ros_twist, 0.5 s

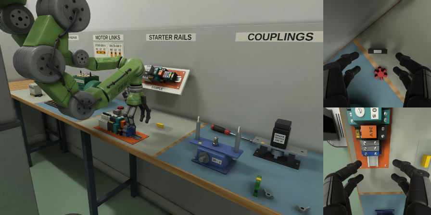R 385 -190 78, 1 -3 -100, 100 0 1, 67, tips 18 -41 147, 18 42 147, -18 41 146, -18 -41 147. L 680 190 65, 14 -11 -98, -62 -78 0, 81, tips 19 48 147, 18 -48 147, -18 -48 147, -18 48 147. Base. Camera -258 -831 439, 75 59 -30, 62 -79 1

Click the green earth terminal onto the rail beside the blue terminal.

right_twist: {linear: {x: 0.094, y: -0.095, z: 0.002}, angular: {x: -0.05, y: 0.00, z: 0.02}}
right_gripper: {position: 0.067}
right_thumb: {thumb_x: 0.000, thumb_y: 0.000, thumb_z: 0.000}
right_index: {index_x: 0.000, index_y: 0.000, index_z: 0.000}
right_middle: {middle_x: 0.000, middle_y: 0.000, middle_z: 0.000}
right_ring: {ring_x: 0.000, ring_y: 0.000, ring_z: 0.000}
left_twist: {linear: {x: 0.001, y: 0.000, z: -0.001}, angular: {x: 0.00, y: 0.00, z: 0.00}}
left_gripper: {position: 0.080}
left_thumb: {thumb_x: 0.000, thumb_y: 0.000, thumb_z: 0.000}
left_index: {index_x: 0.000, index_y: 0.000, index_z: 0.000}
left_middle: {middle_x: 0.000, middle_y: 0.000, middle_z: 0.000}
left_ring: {ring_x: 0.000, ring_y: 0.000, ring_z: 0.000}
cmd_vel: {linear: {x: 0.000, y: 0.000}, angular: {z: 0.000}}
